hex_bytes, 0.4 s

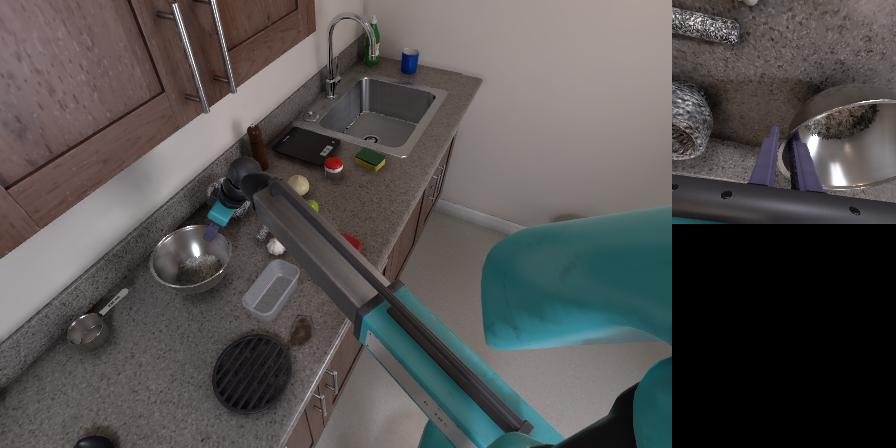R -356 778 674, -53 85 6, -23 -7 -97, 15. Camera 875, -1 74 67, 100 2 0

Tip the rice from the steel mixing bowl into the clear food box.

6CE83876E6A26C5513FFF
